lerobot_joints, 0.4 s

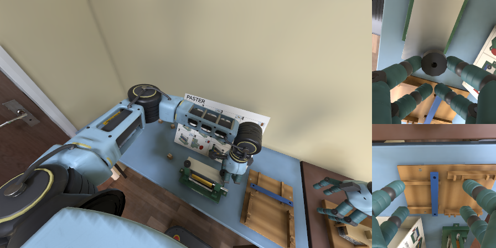R joints 72 74 -81 101 96 -77 -155, 456 -325 141, 0 24 -97, -100 0 0, 66, tips 19 -41 131, 19 41 131, -19 41 131, -19 -41 131. L joints 88 18 -97 104 -94 83 105, 391 -7 148, 0 0 -100, 95 32 0, 24, tips 19 20 131, 19 -20 131, -19 -9 128, -19 8 128. Torso joints 713. Base. Camera 126 37 636, 62 34 -71, 48 -88 0
{"right_j1.pos": 72.4, "right_j2.pos": 73.5, "right_j3.pos": -80.7, "right_j4.pos": 100.9, "right_j5.pos": 96.3, "right_j6.pos": -76.9, "right_j7.pos": -154.6, "right_grip.pos": 59, "right_thumb_x.pos": 18.7, "right_thumb_y.pos": -41.2, "right_thumb_z.pos": 130.7, "right_index_x.pos": 18.6, "right_index_y.pos": 41.0, "right_index_z.pos": 131.0, "right_middle_x.pos": -18.6, "right_middle_y.pos": 41.3, "right_middle_z.pos": 131.1, "right_ring_x.pos": -18.6, "right_ring_y.pos": -41.2, "right_ring_z.pos": 131.0, "left_j1.pos": 88.3, "left_j2.pos": 17.7, "left_j3.pos": -97.4, "left_j4.pos": 103.7, "left_j5.pos": -93.7, "left_j6.pos": 82.7, "left_j7.pos": 104.7, "left_grip.pos": 21, "left_thumb_x.pos": 18.6, "left_thumb_y.pos": 19.8, "left_thumb_z.pos": 131.0, "left_index_x.pos": 18.6, "left_index_y.pos": -20.1, "left_index_z.pos": 131.1, "left_middle_x.pos": -18.6, "left_middle_y.pos": -9.2, "left_middle_z.pos": 127.7, "left_ring_x.pos": -18.6, "left_ring_y.pos": 8.3, "left_ring_z.pos": 128.0, "t1.pos": 713.1, "forward.pos": 0.0, "left.pos": 0.0, "turn_left.pos": 0.0}

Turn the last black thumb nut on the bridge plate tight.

{"right_j1.pos": 72.4, "right_j2.pos": 73.7, "right_j3.pos": -80.7, "right_j4.pos": 101.1, "right_j5.pos": 96.3, "right_j6.pos": -76.8, "right_j7.pos": -154.6, "right_grip.pos": 59, "right_thumb_x.pos": 18.7, "right_thumb_y.pos": -41.3, "right_thumb_z.pos": 130.7, "right_index_x.pos": 18.6, "right_index_y.pos": 40.9, "right_index_z.pos": 131.1, "right_middle_x.pos": -18.6, "right_middle_y.pos": 41.5, "right_middle_z.pos": 131.2, "right_ring_x.pos": -18.6, "right_ring_y.pos": -41.7, "right_ring_z.pos": 131.0, "left_j1.pos": 89.4, "left_j2.pos": 19.0, "left_j3.pos": -98.7, "left_j4.pos": 108.7, "left_j5.pos": -93.6, "left_j6.pos": 81.8, "left_j7.pos": 43.0, "left_grip.pos": 7, "left_thumb_x.pos": 18.6, "left_thumb_y.pos": 2.6, "left_thumb_z.pos": 124.4, "left_index_x.pos": 18.6, "left_index_y.pos": 2.9, "left_index_z.pos": 121.1, "left_middle_x.pos": -18.6, "left_middle_y.pos": 2.6, "left_middle_z.pos": 122.3, "left_ring_x.pos": -18.6, "left_ring_y.pos": -3.6, "left_ring_z.pos": 121.7, "t1.pos": 713.7, "forward.pos": 0.0, "left.pos": 0.0, "turn_left.pos": 0.0}
